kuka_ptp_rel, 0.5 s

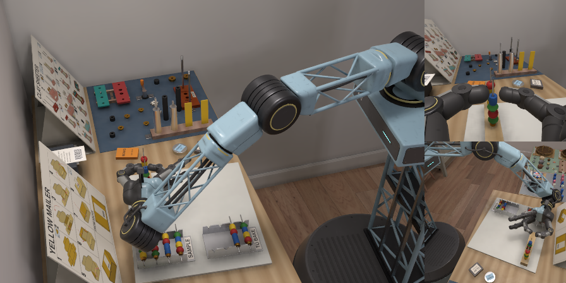R joints -21 82 -4 51 -66 103 -131, 848 15 146, -10 -99 -7, -99 10 -4, 13, tips 0 -21 157, 30 123 158, 0 15 159, -30 119 162. Torso joints 584. Camera 841 1237 1228, -12 -76 -63, -99 16 0

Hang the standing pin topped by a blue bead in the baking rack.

PTP_REL {A1 -0.31, A2 1.61, A3 -1.00, A4 -1.48, A5 -0.85, A6 1.58, A7 -1.81}
GRIP(15.7)
SET_thumb({thumb_x 0.0, thumb_y -1.0, thumb_z 0.1})
SET_index({index_x 0.0, index_y 1.9, index_z -2.6})
SET_middle({middle_x 0.0, middle_y 3.2, middle_z 0.9})
SET_ring({ring_x 0.0, ring_y 1.8, ring_z -1.9})
